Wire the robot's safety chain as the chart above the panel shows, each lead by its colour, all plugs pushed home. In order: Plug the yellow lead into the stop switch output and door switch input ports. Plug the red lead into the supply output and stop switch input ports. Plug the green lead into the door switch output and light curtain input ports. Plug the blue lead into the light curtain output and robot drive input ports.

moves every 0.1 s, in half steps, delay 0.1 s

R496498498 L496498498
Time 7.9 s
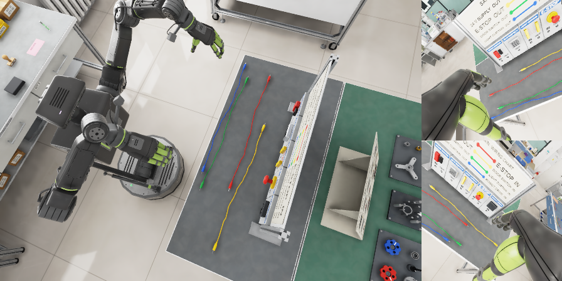C571 R439699308499600500597500474096t515488623i521606624m504606625r487607622l472604602e370685263 L482711416501600500403501525096t515512623i521394624m504394625r487393622l472396602e399696456

R496492498 L496492498
R496478498e500482500 L496478498e501482498
R496462498e500464500 L497460496e501464498
R496452498e500456500 L497450496e501454498
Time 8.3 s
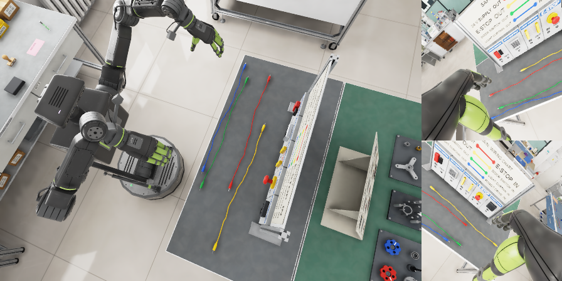C571 R439694308499600500597500474096t515488623i521606624m504606625r487607622l472604602e370681263 L482706416501600500403501525096t515512623i521394624m504394625r487393622l472396602e399692456

R497454496e501456503 L496452498e501456498
R496458498e500460500 L496458498e500460500
R496470498e500466496 L496470498e500468504
Le500484504
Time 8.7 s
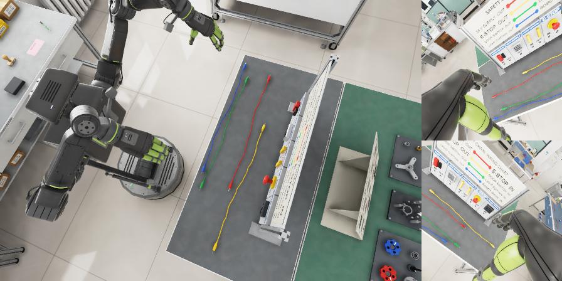C571 R439685308499600499597500474096t515488623i521606624m504606625r487607622l472604602e370672263 L482698416500600500403500525096t515512623i521394624m504394625r487393622l472396602e399683456

hold
R496500498
L496494498
hold
